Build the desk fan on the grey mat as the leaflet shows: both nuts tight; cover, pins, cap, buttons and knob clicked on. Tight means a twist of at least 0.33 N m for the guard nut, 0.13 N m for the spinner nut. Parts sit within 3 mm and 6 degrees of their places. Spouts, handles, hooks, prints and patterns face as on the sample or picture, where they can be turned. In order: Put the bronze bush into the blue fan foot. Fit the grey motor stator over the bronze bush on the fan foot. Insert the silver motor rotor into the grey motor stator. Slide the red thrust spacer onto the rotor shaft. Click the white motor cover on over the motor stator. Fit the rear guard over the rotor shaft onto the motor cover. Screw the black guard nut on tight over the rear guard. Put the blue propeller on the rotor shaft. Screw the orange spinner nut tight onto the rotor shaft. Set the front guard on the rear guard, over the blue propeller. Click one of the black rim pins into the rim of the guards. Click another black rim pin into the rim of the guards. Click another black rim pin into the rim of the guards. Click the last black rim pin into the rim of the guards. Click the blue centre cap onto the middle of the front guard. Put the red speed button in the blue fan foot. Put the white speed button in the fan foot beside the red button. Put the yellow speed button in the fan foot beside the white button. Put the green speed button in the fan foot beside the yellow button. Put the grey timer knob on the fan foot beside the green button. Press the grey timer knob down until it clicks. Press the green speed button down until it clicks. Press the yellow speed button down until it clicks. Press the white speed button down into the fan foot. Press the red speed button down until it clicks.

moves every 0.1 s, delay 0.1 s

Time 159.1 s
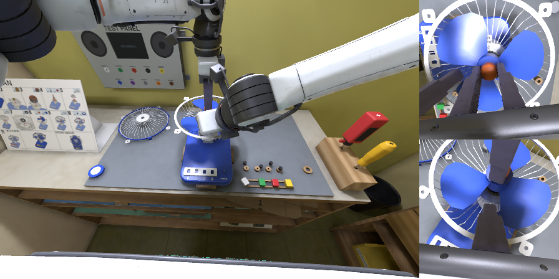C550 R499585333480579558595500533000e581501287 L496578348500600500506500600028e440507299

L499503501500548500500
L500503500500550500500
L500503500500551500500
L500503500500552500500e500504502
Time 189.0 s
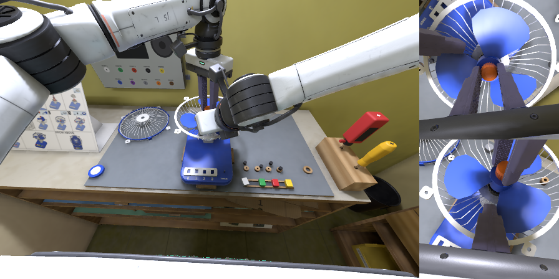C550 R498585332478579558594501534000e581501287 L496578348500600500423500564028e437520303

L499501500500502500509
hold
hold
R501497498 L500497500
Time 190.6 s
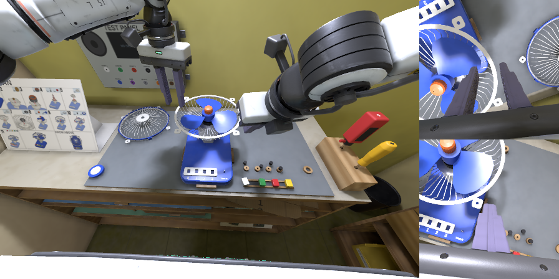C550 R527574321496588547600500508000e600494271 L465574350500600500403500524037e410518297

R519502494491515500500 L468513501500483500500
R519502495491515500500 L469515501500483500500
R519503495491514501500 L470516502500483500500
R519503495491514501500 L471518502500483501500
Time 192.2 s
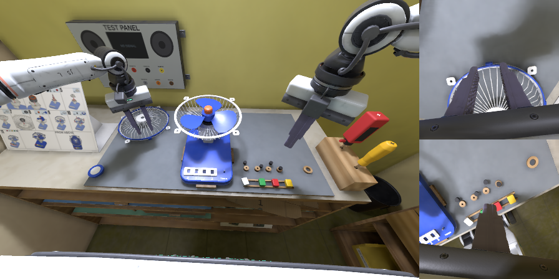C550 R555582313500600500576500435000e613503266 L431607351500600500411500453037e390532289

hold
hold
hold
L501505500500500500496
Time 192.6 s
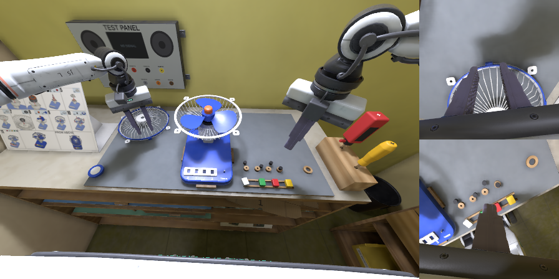C550 R555583313500600500575500434000e613504266 L431607351500600500411500454037e390532289

L502510499
L502513497500500500496
L503514496
L502515497
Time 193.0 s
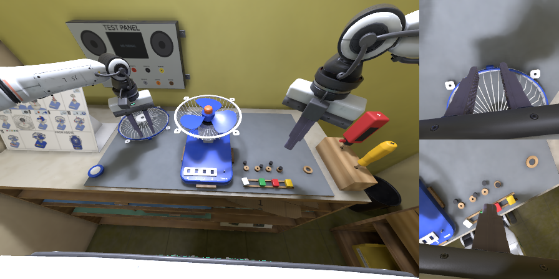C550 R555583313500600500576500434000e613504266 L432612350500600500412500453033e390534289

L501516499500500500497
L500517499
L500517500
L500513500
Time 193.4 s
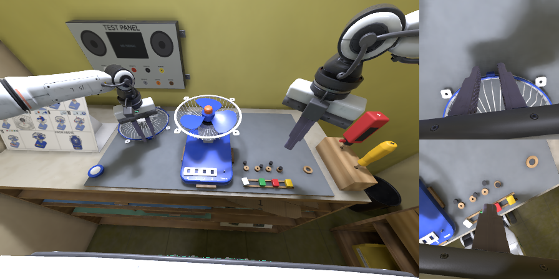C550 R555583313500600500576500434000e613504266 L432619350500600500412500453030e390537289

L500509500
L500504500
hold
hold
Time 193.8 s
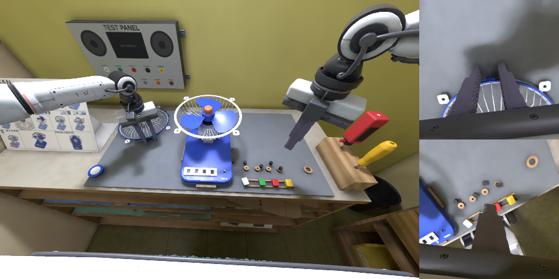C550 R555583313500600500576500434000e613504266 L432622350500600500412500453030e391538289

L500500500500500500470
hold
hold
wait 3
L500498500
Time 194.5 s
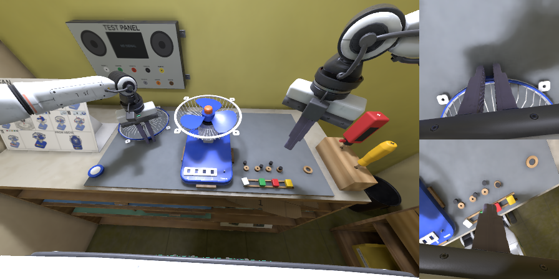C550 R555583313500600500576500434000e613504266 L432622350500600500411500453015e391538289

L500495500
L500490501
L500484501
L500479500501500501500
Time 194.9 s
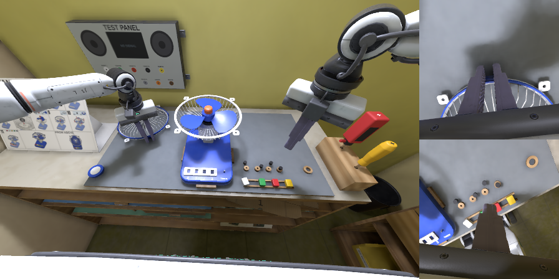C550 R555583313500600500576500434000e613504266 L432618350501600499412500453015e390537289

L500478500
L500481500
L500487500
L500493501
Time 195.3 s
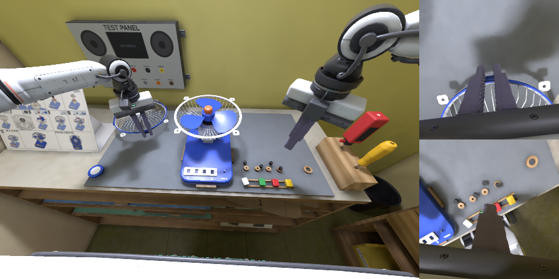C550 R555583313500600500576500434000e613504266 L432610350500600500412500453015e390533288

L500497501
hold
L500499500
hold
L501498497
L502496492
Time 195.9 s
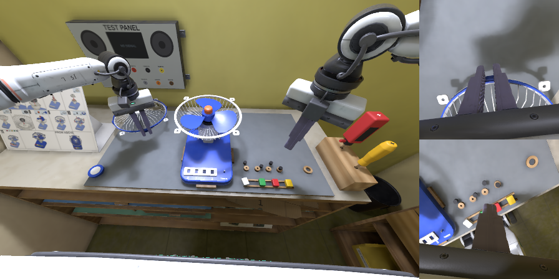C550 R555583313500600500576500434000e613504266 L432609350500600500412500453015e390533288

L503488486e493491494
L504477481501502500500e490485490
L505469478500505500500e490485489
L506466477500508500500
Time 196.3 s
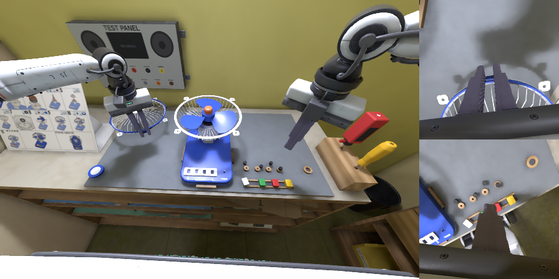C550 R555583313500600500576500434000e613504266 L434602343500600501410500455015e386528284

L508463479500510500500
L510463480500511501500
L514465481500511501500
L518466482500511500500
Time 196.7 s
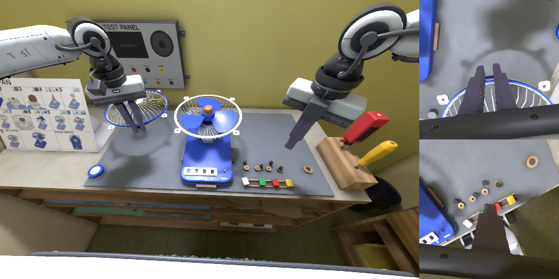C550 R555583313500600500576500434000e613504266 L438586334499600501405500470015e384522281

L523468483499511500500
L528472485500511500500
L532476487500511500500
L535479487500510500500e520484511
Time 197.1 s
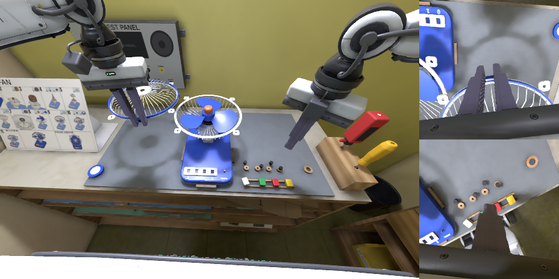C550 R555583313500600500576500434000e613504266 L449573326500600500401500486015e389516284

L537482488501510500500e523484512
L539486489501509500500e525488513
L540489490500507500500e528489513
L541491491500504499500e529490512
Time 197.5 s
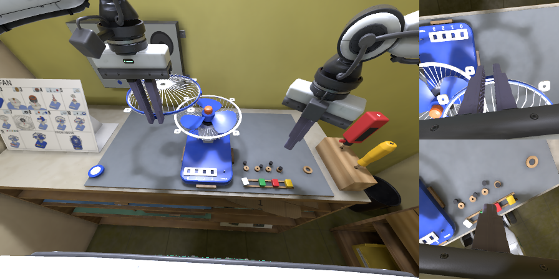C550 R555583313500600500576500434000e613504266 L465566321499600500400499501015e401510290

L541494492e530491511
L541498492e532493511
L541504493e532496510
L538510493e530499509
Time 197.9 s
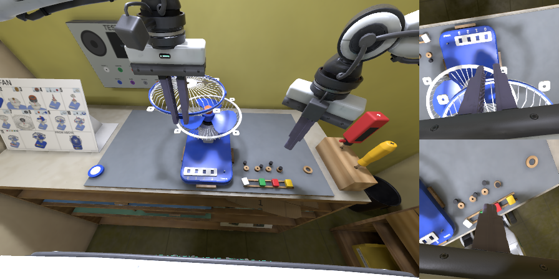C550 R555583313500600500576500434000e613504266 L484564317499600500400499503015e415507295

L529516495
L518520497
R500500500 L508519499
L502513500
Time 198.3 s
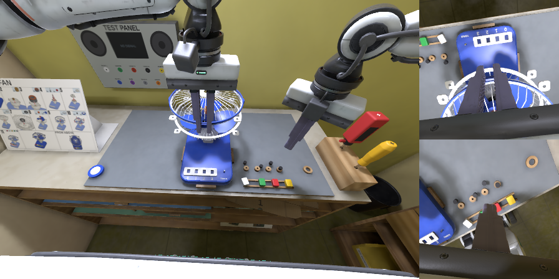C550 R555583313500600500576500434000e613504266 L495572315499600500400500503015e422510298

L500507500
hold
L500500500
hold
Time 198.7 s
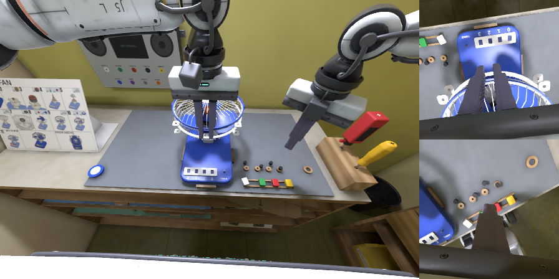C550 R555583313500600500576500434000e613504266 L495575315500600500400500503015e422511299

hold
L499503501
L499508501501501500500
L499510500
L499510500
L499509500
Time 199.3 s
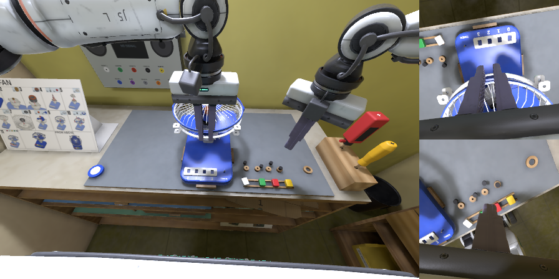C550 R555583313500600500576500434000e613504266 L495578315500600500400500504015e421513299

L500509500
L500507500
L500505500
hold
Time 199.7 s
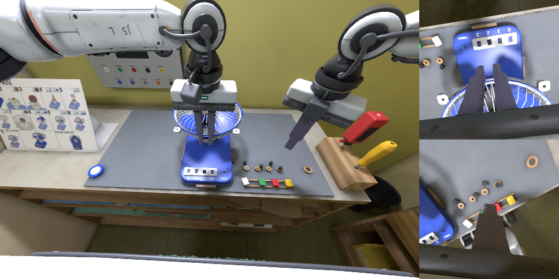C550 R555583313500600500576500434000e613504266 L495582315500600500400500504015e421515300

hold
L500500500
hold
L500500500500500500510
L500500500500501500509
hold
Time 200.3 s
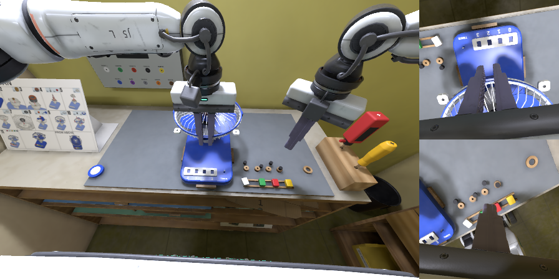C550 R555583313500600500576500434000e613504266 L495582315500600500400500504015e421515300

hold
hold
hold
R500499500 L500499500
R503495501 L500494499
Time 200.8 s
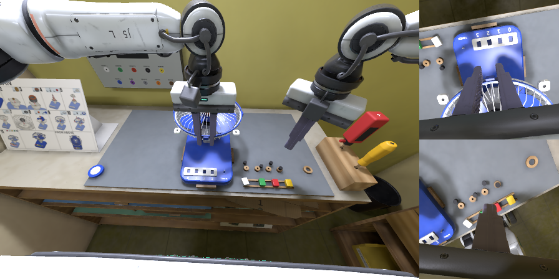C550 R555583313500600500576500434000e613504266 L495582315500600500400500505024e421515300

R507491504500499500500 L501487498
R517489510500497500500 L508480495501499500500
R528490516500496500500 L517478494502498500500
R536493521500495500500 L530492496506496500500e528486499
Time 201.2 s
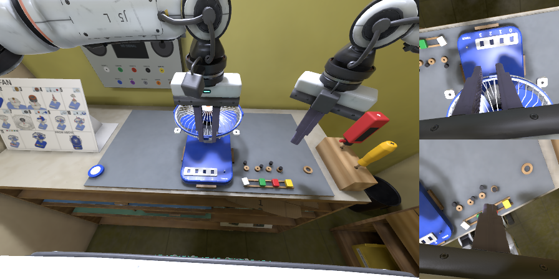C550 R563579317500600500578500437000e616505263 L498574314500600502400500503024e424511299

R540498523500494500500 L541512499510493501500e540491501
R538502522500494500500 L544523502512492501500e545497501
R533505520500494499500 L543527503512491500500e546501499
R526508516500496499500 L540531504513491500500
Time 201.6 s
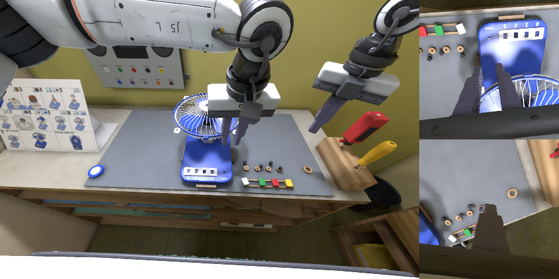C550 R579579327499600499583500445000e618509263 L517582314497598518400499491024e444508299

R519510511501497499500 L536533506513492500500
R511509506 L530535506511493501500
R505507503 L523535507510493501500
R501504502500500500500 L514531508507496500500
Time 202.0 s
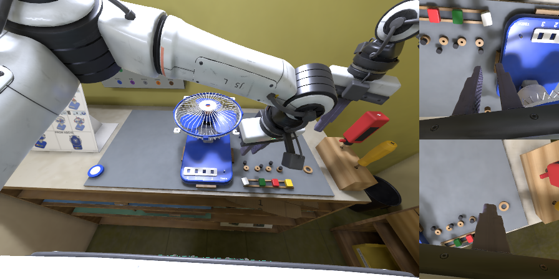C550 R585583330500600500585500447000e619511263 L530597317492594534402499479024e463514296

L506526507503498500500
L501518506
L500511504
L499505502
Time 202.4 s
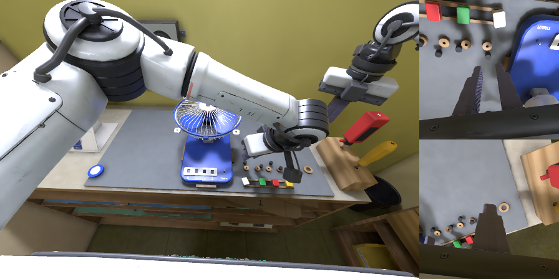C550 R585583330500600500585500447000e619511263 L532606319491593536403499477024e467519297

hold
hold
hold
L500503500500500500508
L500507501
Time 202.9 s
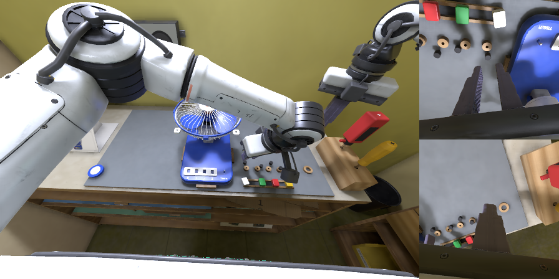C550 R585583330500600500585500447000e619511263 L532606319491593536403500478024e467519297

L500509501
L500509500
L500510500
L500510502500500499500
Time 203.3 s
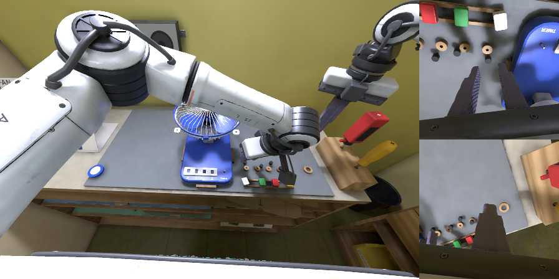C550 R585583330500600500585500447000e619511263 L532610319491593536403500478032e467521297

L500512504
L499513505
L499511504
L499508503
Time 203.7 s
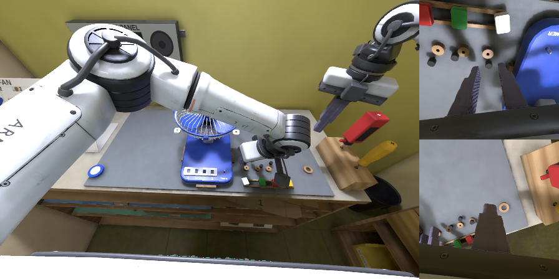C550 R585583330500600500585500447000e619511263 L531616321492593536403500477032e467524298

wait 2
L500500500
hold
R500500500500500500524 L500500500500500500468
hold
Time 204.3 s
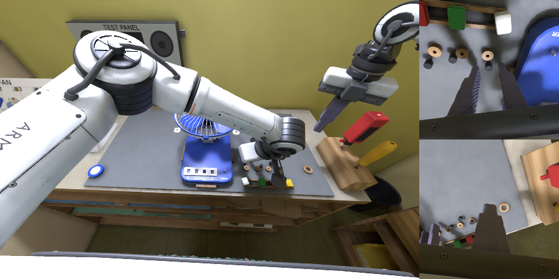C550 R585583330500600500585500447000e619511263 L531617322492593536403500478032e467525298

hold
hold
hold
hold
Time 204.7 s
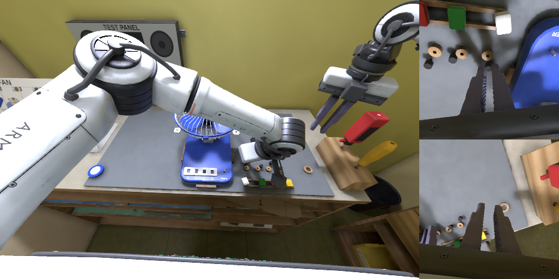C550 R585583330500600500585500447024e619511263 L531617322492593536403500478011e467525298

L500499500
L500493500
R500499499 L499485499
R497496498 L493474495
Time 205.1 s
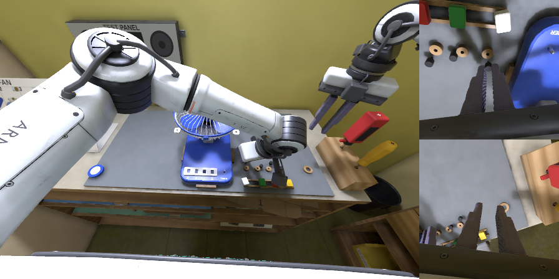C550 R585583330500600500585500447024e619511263 L531614321492593536403500478011e467523298

R492495496501500499500 L486465490
R481499490504500497500 L477462485
R471506485507500496500e500492495 L470464482500501501500
R466514483510500494500 L465465482500504501500
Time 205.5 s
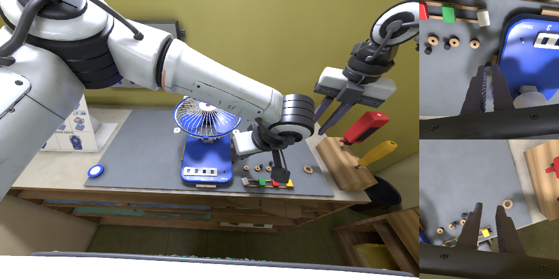C550 R577583326504600506585500447024e619509262 L522598315493593537402501479011e456511298

R464519483511500493500 L464467484500507501500
R464523483511500493500 L464469488499512501500
R465525484511500494500 L466471493499516501500
R469526486510500494500 L466472499499518500500
